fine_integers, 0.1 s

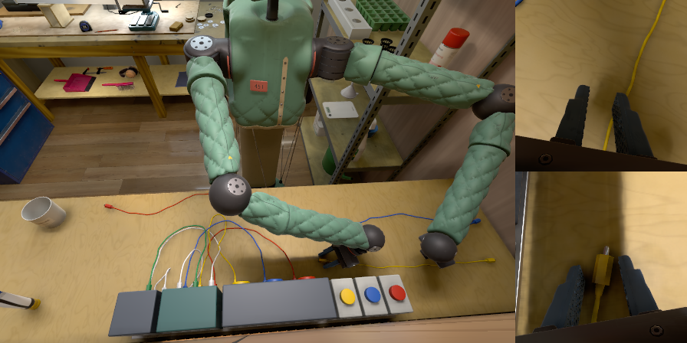R 710 196 977, 12 -57 -82, -98 -20 0, 35. L 714 598 1035, -14 56 -82, 97 24 0, 25. Base. Camera 928 -90 1909, -57 4 -82, 5 100 2
71027,19630,97721,20706,-16938,6610,3530,71375,59752,103492,-16084,-20596,-5031,2465,0,0,0

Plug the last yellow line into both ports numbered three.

71541,19643,97667,20711,-16939,6607,3530,71361,59755,103486,-16081,-20593,-5033,2465,-2,3,2
